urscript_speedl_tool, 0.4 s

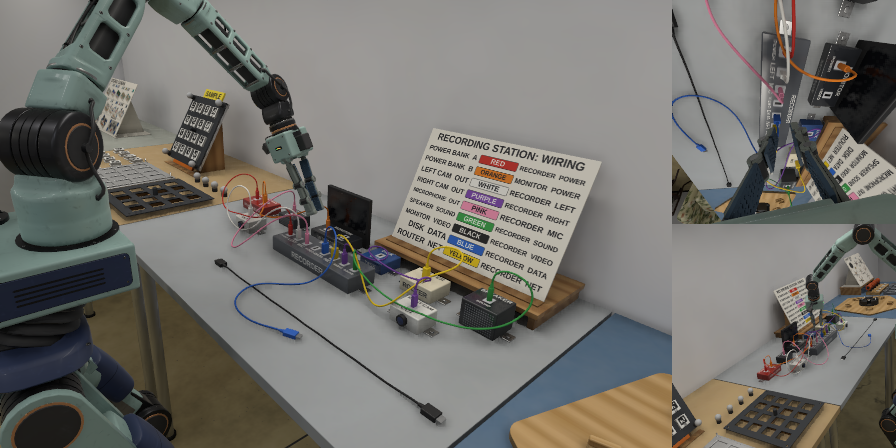R -44 381 1079, 38 91 -19, 46 0 89, 24. Base. Camera 533, 1 37 93, 100 -3 0

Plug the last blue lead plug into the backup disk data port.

speedl(in_tool([-0.029, -0.081, -0.050, -0.32, 0.55, -1.02]), a=5)
rq_move(144)
set_base([0.000, 0.000, 0.000])
